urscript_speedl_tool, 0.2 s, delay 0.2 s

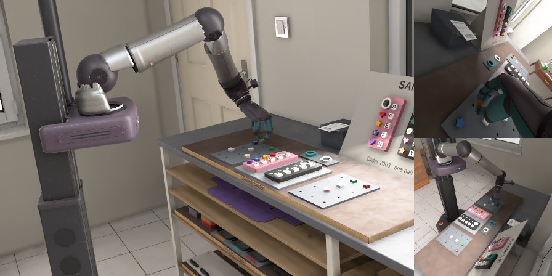R 134 579 1863, 0 100 0, 73 0 -68, 11, tips 15 33 124, 23 58 125, 6 59 125, -10 41 57, -22 41 51. Base. Camera 639, -3 29 96, 99 10 0

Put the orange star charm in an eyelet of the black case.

speedl(in_tool([-0.172, 0.156, -0.006, 0.00, 0.00, 0.00]), a=5)
rq_move(255)
set_thumb([0.000, 0.000, 0.000])
set_index([0.000, 0.000, 0.000])
set_middle([0.000, 0.000, 0.000])
set_ring([0.000, 0.000, 0.000])
set_little([0.000, 0.000, 0.000])
set_base([0.000, 0.000, 0.00])
